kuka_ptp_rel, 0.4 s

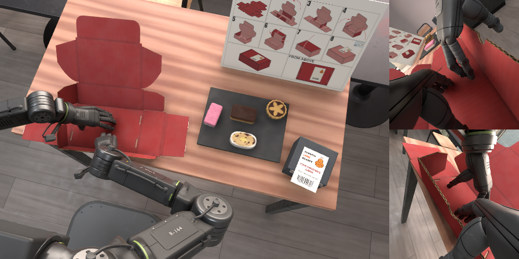R joints 36 39 -80 122 22 -66 54, 348 -35 827, -16 3 -99, 85 52 -12, 81, tips 13 -11 103, 18 89 104, 4 89 105, -11 90 102, -23 87 86. L joints 40 35 -72 99 59 -46 -18, 430 27 812, 1 -1 -100, -29 96 -2, 81, tips 11 9 104, 18 -89 104, 0 -96 104, -11 -90 102, -24 -88 86. Torso joints 781. Base. Camera 194 -362 1812, 29 8 -95, 23 -97 -1

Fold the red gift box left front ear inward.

R: PTP_REL {A1 1.49, A2 -1.55, A3 -0.22, A4 -2.18, A5 5.43, A6 -2.38, A7 -1.99}
L: PTP_REL {A1 -0.05, A2 0.04, A3 -0.15, A4 0.28, A5 -0.15, A6 -0.22, A7 -0.02}
L: SET_thumb({thumb_x 1.2, thumb_y 0.6, thumb_z -1.1})
L: SET_middle({middle_x 2.2, middle_y 4.7, middle_z 0.6})
